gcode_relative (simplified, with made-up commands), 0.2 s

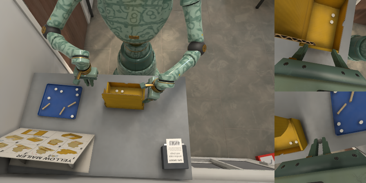R 432 -225 106, 18 0 -98, -1 -100 0, 14. L 463 82 77, 0 -44 -90, -100 1 0, 79. Base. Camera 833 68 1029, -37 -3 -93, -6 100 -1

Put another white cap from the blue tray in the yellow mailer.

T1 G91 G1 X-7.0 Y44.5 Z5.3 A0.0 B0.0 C0.0 S0.4
T2 G91 G1 X0.0 Y0.0 Z0.0 A0.0 B0.0 C0.0 S79.0
